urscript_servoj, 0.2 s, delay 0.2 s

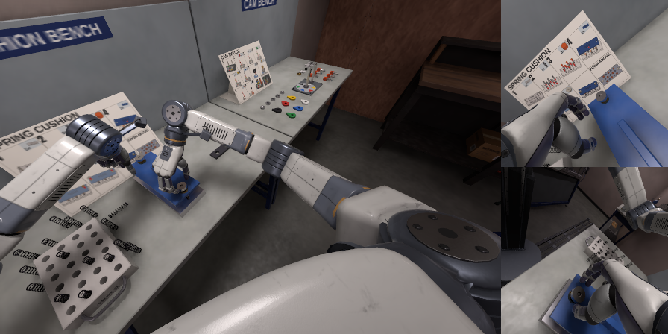R joints 63 7 -55 72 90 -98 -70, 511 47 130, 0 -1 -100, -63 78 0, 42, tips 15 19 125, 24 75 125, 6 76 125, -10 40 66, -21 39 59. L joints 66 34 -62 96 35 -98 75, 632 194 152, -1 0 -100, -89 -46 1, 42, tips 15 -18 124, 24 -75 125, 6 -75 126, -10 -40 66, -21 -39 59. Torso joints 719. Base. Camera 121 -32 587, 59 -27 -76, -41 -91 0
servoj([1.1076, 0.1217, -0.9552, 1.2502, 1.5641, -1.7090, -1.2202]) # right
rq_move(143) # right
set_thumb([0.015, 0.019, 0.125]) # right
set_index([0.024, 0.075, 0.125]) # right
set_middle([0.006, 0.076, 0.125]) # right
set_ring([-0.010, 0.040, 0.066]) # right
set_little([-0.021, 0.039, 0.059]) # right
servoj([1.1522, 0.5970, -1.0802, 1.6832, 0.6053, -1.7090, 1.3005]) # left
rq_move(144) # left
set_thumb([0.015, -0.018, 0.124]) # left
set_index([0.024, -0.075, 0.125]) # left
set_middle([0.006, -0.075, 0.126]) # left
set_ring([-0.010, -0.040, 0.066]) # left
set_little([-0.021, -0.039, 0.059]) # left
set_torso([0.719])
set_base([0.000, 0.000, 0.0000])

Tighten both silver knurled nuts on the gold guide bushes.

servoj([1.1058, 0.1244, -0.9557, 1.2545, 1.5664, -1.7013, -1.2233]) # right
servoj([1.2057, 0.3804, -1.0933, 1.3302, 0.4937, -1.7876, 1.4773]) # left
rq_move(143) # left
set_base([0.000, 0.000, 0.0005])
